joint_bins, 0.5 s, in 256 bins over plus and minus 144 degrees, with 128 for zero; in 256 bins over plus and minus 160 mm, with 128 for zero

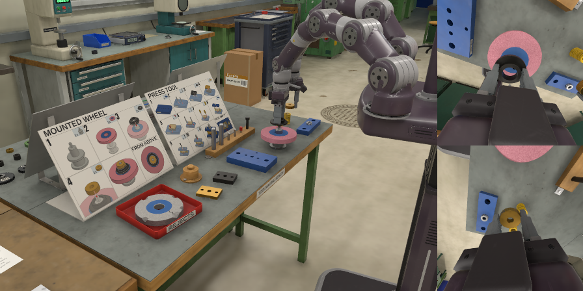R joints 14 38 30 82 0 29 -126, 474 -290 133, 0 0 -100, 93 37 0, 43. L joints -36 54 18 65 -1 43 39, 466 -103 132, -1 1 -100, 5 -100 -2, 47. Torso joints 851. Base. Camera 41 1392 711, 39 -82 -42, -91 -42 0

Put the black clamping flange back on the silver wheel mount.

128 128 128 128 128 128 128 90 127 129 127 126 128 129 128 101 128 128 128 128
